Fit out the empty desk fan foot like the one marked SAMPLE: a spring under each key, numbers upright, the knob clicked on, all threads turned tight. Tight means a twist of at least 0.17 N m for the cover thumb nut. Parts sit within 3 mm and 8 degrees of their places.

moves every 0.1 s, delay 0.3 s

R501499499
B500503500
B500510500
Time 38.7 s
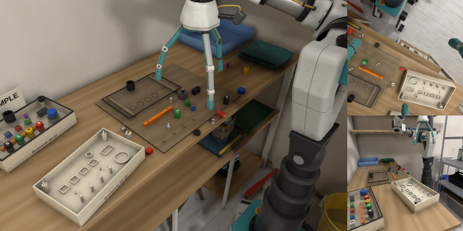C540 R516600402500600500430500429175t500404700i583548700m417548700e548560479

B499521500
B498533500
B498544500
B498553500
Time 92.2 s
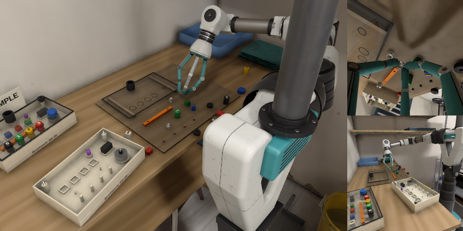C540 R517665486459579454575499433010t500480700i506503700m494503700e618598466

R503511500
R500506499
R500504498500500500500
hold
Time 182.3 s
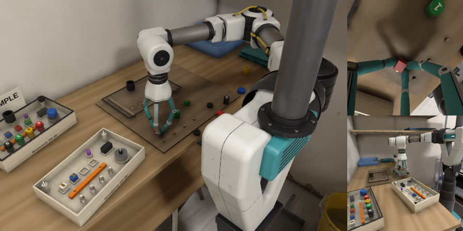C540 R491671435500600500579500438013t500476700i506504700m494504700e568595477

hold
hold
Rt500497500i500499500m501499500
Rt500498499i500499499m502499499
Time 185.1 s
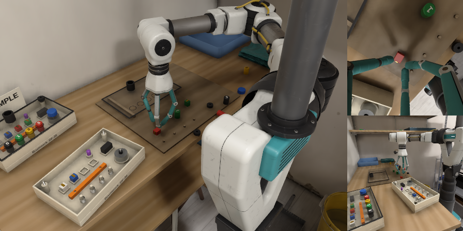C540 R492661434500600500579500438017t500469700i506503699m494503699e569590478

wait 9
R498496496509500493500
R496493494518500486500e444482492
R491493490527499480500e411464480
R488497489531499477500e399450467
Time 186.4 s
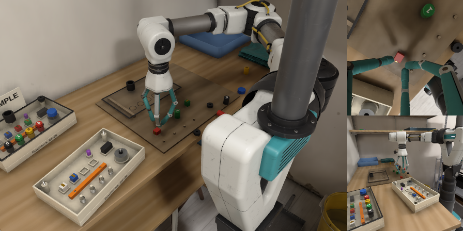C540 R492661435501600501579500438017t500469700i506503699m494503699e568590478

R490503490529500480500e409453462
R494508494523500484500e431463464
R498508498514500491500e461481477
Re484489489
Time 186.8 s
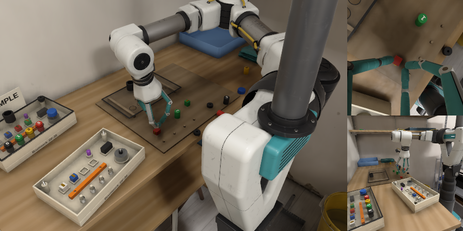C540 R490660434524592530579499439017t500469700i506503699m494503699e537577470

R502502500502500499500
R501499500
hold
hold
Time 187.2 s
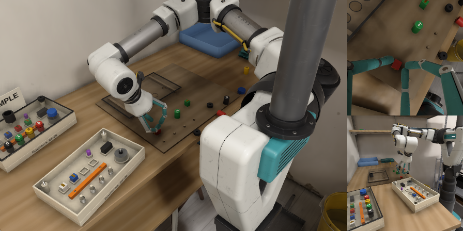C540 R490662434531586541579500439017t500469700i506503699m494503699e527571464

hold
hold
R499499497
hold
hold
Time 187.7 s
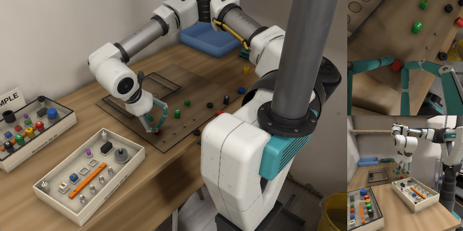C540 R490662434531586541579500439017t500469700i506503699m494503699e527571464

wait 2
R500503499
R500506498e498497498
R500510498e496497497
R500511498e495496496
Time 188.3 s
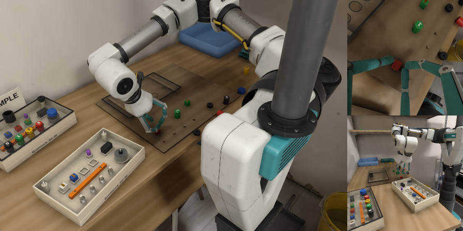C540 R490662434531586541579500439017t500469700i506503699m494503699e527571464

R500514498e495502497
R500516499e497505499
R500516499500500500500
R500515499
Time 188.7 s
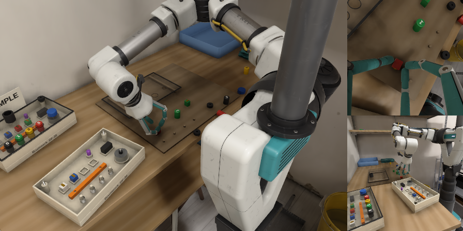C540 R490665434531586541579500439017t500469700i506503699m494503699e525571463

R499511499
R498506500
hold
hold
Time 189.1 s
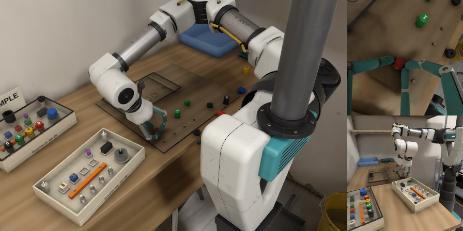C540 R490670434532586541579500439017t500469700i506503699m494503699e524573462

hold
hold
hold
hold
R501499499
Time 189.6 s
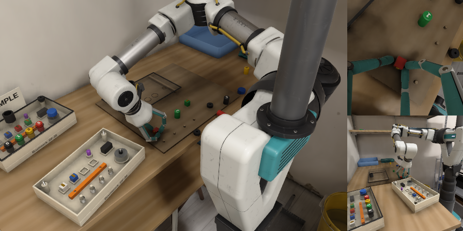C540 R489671434531586541579500439017t500469700i506503699m494503699e524573462

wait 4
Rt500502500
hold
hold
Rt500502500
hold
Rt500502500
Rt500502500
hold
Rt500502500
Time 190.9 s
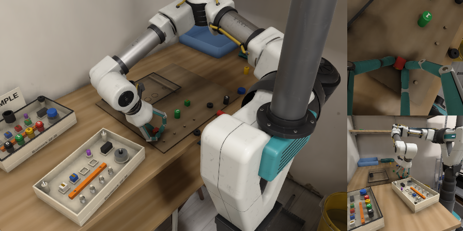C540 R490672434531586541579500439015t500472700i506503699m494503699e524573462

Rt500502500
Rt500502501i499500500
hold
Rt500502500i498500500
Rt500504499m500499500
R500494499t500505499i498499500
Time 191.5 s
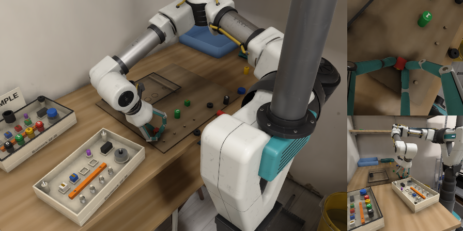C540 R490672434531586541579500439014t500474700i506504699m494504699e524573462

R500486499t500505499m501498500
R497481502t500505499i499497500m501497500
R492482507
R489491510
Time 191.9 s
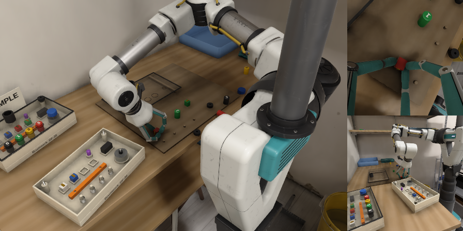C540 R490671434531586541579500439013t500476700i505505700m494504700e524573463

R491504509
R494512505
R498514502
R499510500
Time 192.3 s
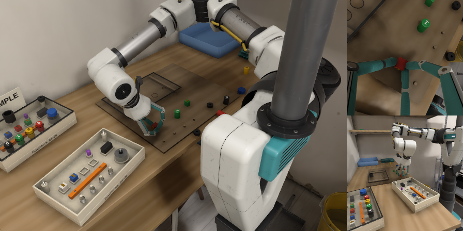C540 R487666436531586541579500439013t500477700i505504700m494504700e525571463

R500507499
hold
hold
hold
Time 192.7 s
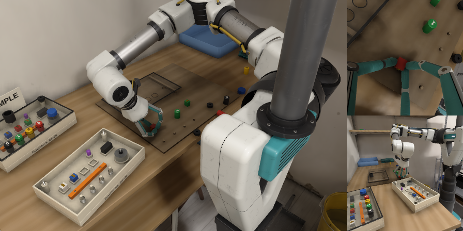C540 R486671438532586541579500439013t500477700i505504700m494504700e524573463

hold
Rt500498499i502499499m501499499
Ri503499499m500498499
Rt500498499
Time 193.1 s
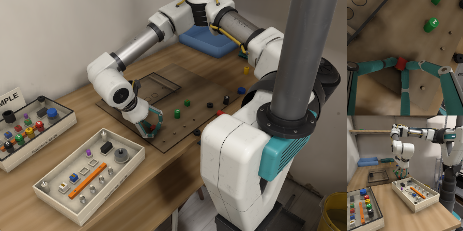C540 R486671438531586541579500439013t500476700i506504700m494504700e524574463

Rt500496500i500499499
Rt500495501i498499500
Rt500495501i498500500
Rm501501500
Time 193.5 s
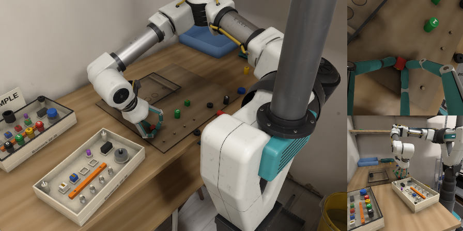C540 R486671438531586541579500439016t500473699i508503699m494503699e524574463

hold
Rt500501499
hold
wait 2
R501499497
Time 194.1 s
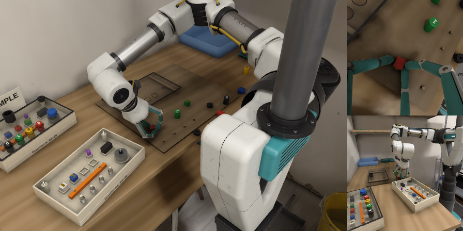C540 R486671438531586541579500439017t500469699i506503699m494503699e524574463

R503498496
R502491495
R501483495
R498472495
R498467495
R498473496
R499484497
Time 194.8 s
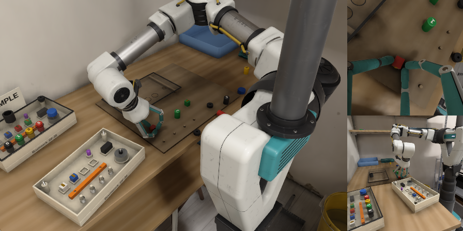C540 R487669436531586541579500439017t500469699i506503699m494503699e525571463

hold
hold
hold
hold
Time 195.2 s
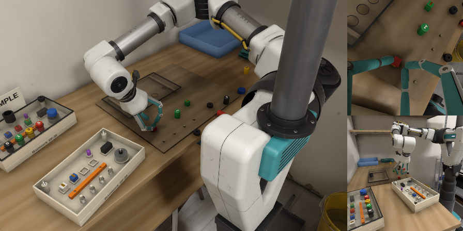C540 R486661436531586541579500439017t500469699i506503699m494503699e525568462

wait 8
R500494500504499497500e492486491
R500492502507498495500e485480484
R500496502508498494500e481481481
R499505501507498495500e483494486
R500508500
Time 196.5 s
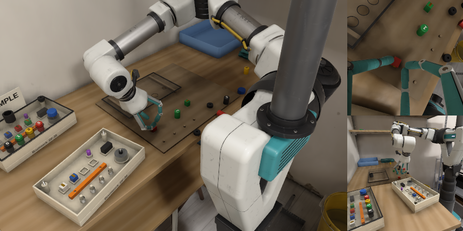C540 R486660436532585542579500439017t500469699i506503699m494503699e523565460

hold
hold
hold
hold
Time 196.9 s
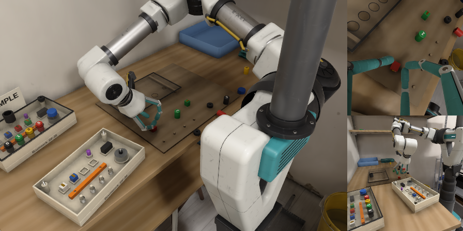C540 R486661437536580548581500441017t500469699i506503699m494503699e518564456

R500503499500502500500
R499507499
R499510498500503500500
R499511498
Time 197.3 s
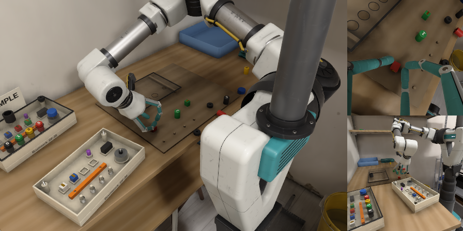C540 R487662437536580549580500441017t500469699i506503699m494503699e518564456

R499514498
R500517498
R500517499
R500515499
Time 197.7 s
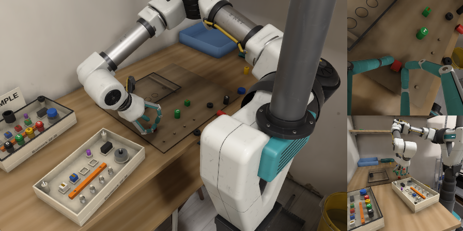C540 R486665437537580547579500438017t500469699i506503699m494503699e517566456

R499510499
R499506500
hold
R499500500
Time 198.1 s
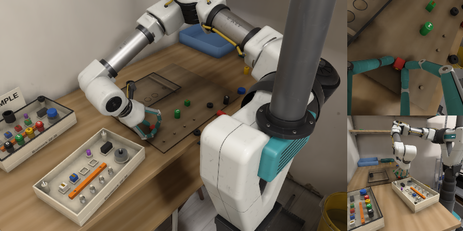C540 R486671437537580547579500438017t500469699i506503699m494503699e516570456

hold
hold
hold
Rt500502501
hold
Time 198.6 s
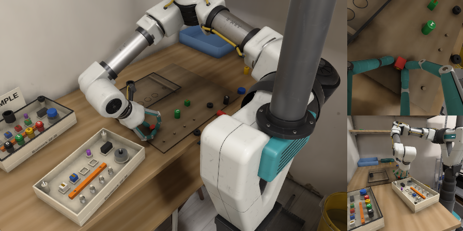C540 R486672438537580547579500438017t500469699i506503699m494503699e516570456

hold
Rt500503500
Rt500504500
hold
Rt500504500
Rt500504499i499500500
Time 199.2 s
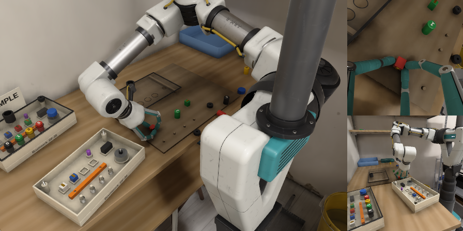C540 R486672438537580547579500438014t500473700i506503699m494503699e516570456

Rt500505499i498499500
Rt500505499m500498500
hold
Rt500505499i498497499m501496499
Ri498496499
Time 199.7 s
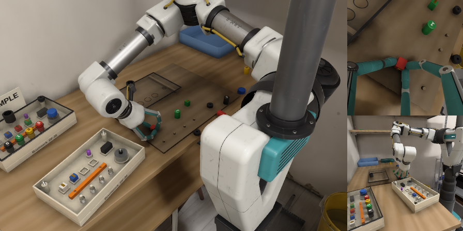C540 R486671438537580547579500438013t500476700i506504700m494504700e516570456

hold
R500494498
R500484498
R501478499496500503500
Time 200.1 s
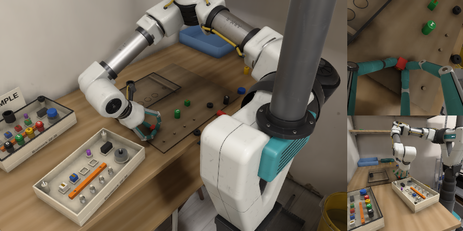C540 R486671438537580547579500438013t500476700i506504700m494504700e516570456

R502478501490500508500
R504483503481500514500
R504487505474500519500
R506491507469500523500
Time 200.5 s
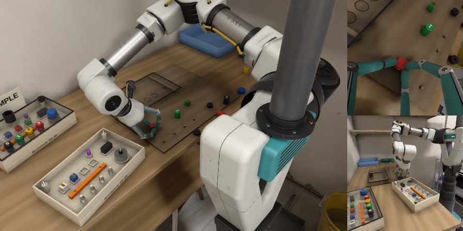C540 R486667437536581546579500438012t500476700i506504700m494504700e520567458

R507494508466500526500
R507497509464500527500e618534535
R507500508462500528500e619543523
R506502508462500528500e614549511
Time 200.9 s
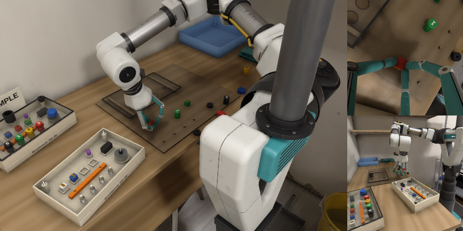C540 R486665438517596521579499439012t500476700i505504700m494504700e548569472

R506504508463501528500e604551500
R505506508465501527500e587549492
R504506507468501525500
R503508506473501522500
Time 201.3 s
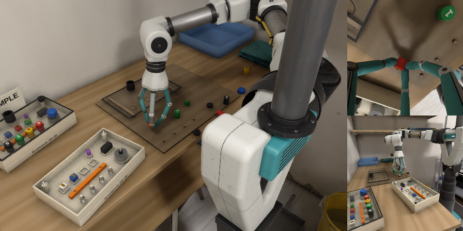C540 R486665437487597480580499439012t500476700i505504700m494504700e583583477

R502511505480501517500
R501513503487501511500
R500511500
R500509498
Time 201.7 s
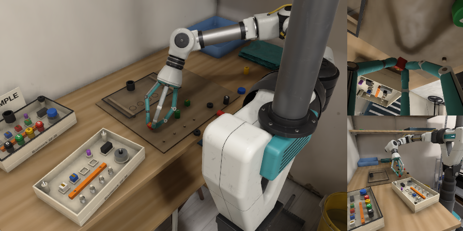C540 R486666438463578450579499439012t500476700i505504700m494504700e602595473

R500506498
hold
hold
hold
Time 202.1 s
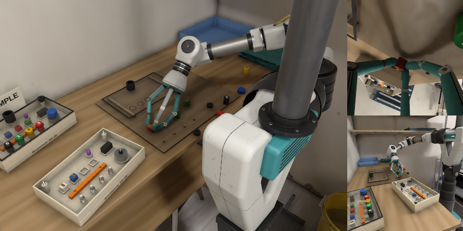C540 R486670438457571444579500439012t500476700i505504700m494504700e604598472

hold
Rt500498500i500499500m501500500
hold
Rt500498499
Rt500498499
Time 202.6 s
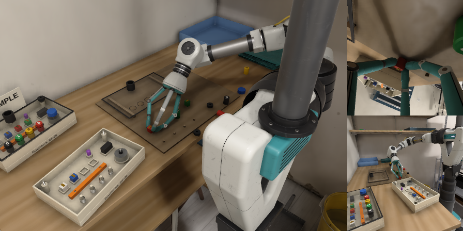C540 R486670438457571444579500439013t500476700i506504700m494504700e604599472

hold
Rt500496500
Rt500496501
hold
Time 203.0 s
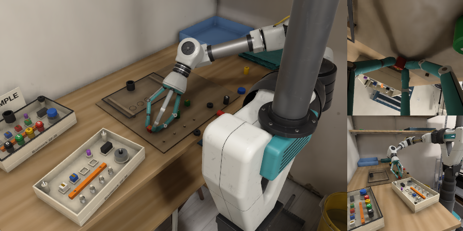C540 R486670438457571444579500439015t500472699i506503700m494504700e604599472

Rt500499500
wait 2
R502499497
R504498497
R505492498
R504484500
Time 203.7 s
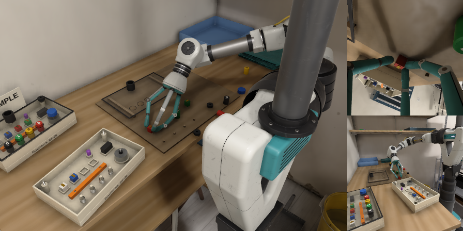C540 R486670438457571444579500439017t500469700i506503700m494504700e604599472

R504473502
R504468503
R503474502
R501484501
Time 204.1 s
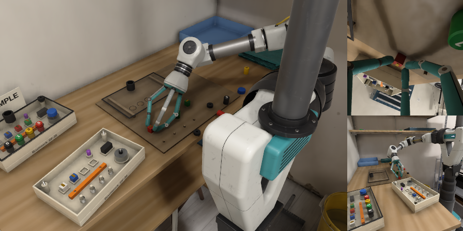C540 R487668438457571444579500439017t500469700i506503700m494504700e606597472

R500494499
hold
hold
Rt500502500
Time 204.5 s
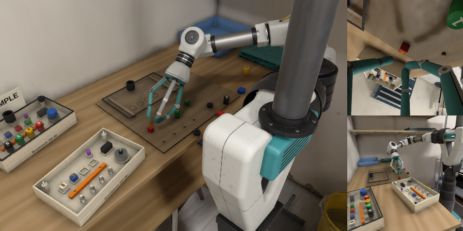C540 R488661439457571444579500439017t500469700i506503700m494504700e607596471

hold
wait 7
R499497498507494502500
R499495498514487505500
R498492497521479507500
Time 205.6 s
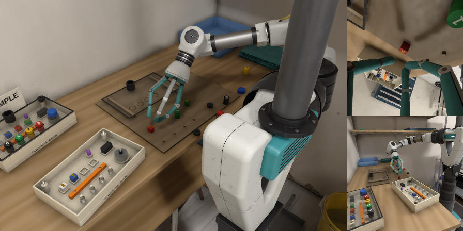C540 R488660439457571444579500439016t500471700i506503700m494504700e607596471

R497492497525474507500e483486506
R496492498528470506500
R495492498529467506500
R495492499530464505500
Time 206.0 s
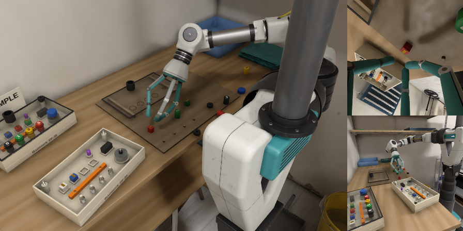C540 R488659439462578451588514455016t500471700i506503700m494504700e604593473

R494493499529461503500
R493493499528459501500
R492495499527459499500e458482506
R493497500525459497500e458482504
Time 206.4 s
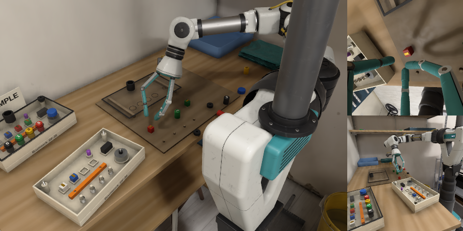C540 R487658440474590466596527498016t500471700i506503700m494504700e594588475

R494499500523460496500e459483502
R494500499520462494500e459484500
R495503498517465493500
R497506497513471493500
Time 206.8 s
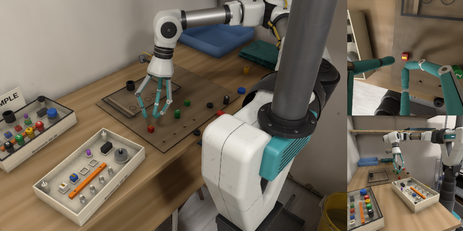C540 R486658442487598484586519547016t500471700i506503700m494504700e580582477

R498508498510478494500
R499506498506487497500
hold
hold
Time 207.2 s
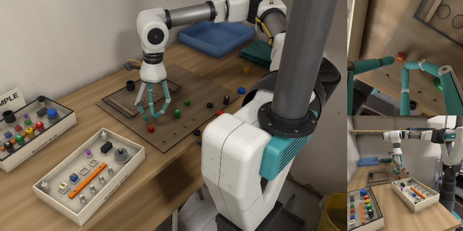C540 R485660442498600497565503576016t500471700i506503700m494504700e568579477

hold
R499505497500499500500
R498511495
R498518495
